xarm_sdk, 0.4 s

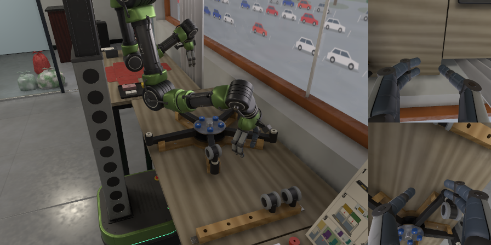R 362 -530 166, -3 -1 -100, -92 -40 3, 57, tips 0 -38 145, 12 36 146, -12 36 147. L 448 300 223, 11 4 -99, 10 99 6, 36, tips 0 27 145, 12 -26 146, -12 -27 147. Base. Camera -82 -1220 740, 26 83 -50, 95 -32 -3
right.set_servo_cartesian([361.7, -529.9, 166.3, 178.0, 0.0, -66.5])
right.set_gripper_position(387)
right.move_thumb(0.0, -38.1, 145.5)
right.move_index(11.5, 36.4, 146.4)
right.move_middle(-11.5, 36.5, 146.5)
left.set_servo_cartesian([447.8, 299.5, 222.5, 176.8, 6.0, 173.7])
left.set_gripper_position(244)
left.move_thumb(0.0, 27.0, 145.5)
left.move_index(11.5, -26.1, 146.3)
left.move_middle(-11.5, -26.5, 147.0)
base.move(0.0, 0.0, 0.0)

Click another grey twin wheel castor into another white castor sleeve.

right.set_servo_cartesian([367.7, -661.0, 136.6, 179.5, -0.1, -85.6])
right.set_gripper_position(388)
right.move_thumb(0.0, -38.0, 145.5)
right.move_index(11.5, 36.6, 146.4)
right.move_middle(-11.5, 36.7, 146.5)
left.set_servo_cartesian([447.7, 299.4, 222.6, 176.8, 6.0, 173.7])
left.set_gripper_position(245)
left.move_thumb(0.0, 26.7, 145.4)
left.move_index(11.5, -26.2, 146.2)
left.move_middle(-11.5, -27.1, 146.9)
base.move(-0.1, -0.1, 0.0)
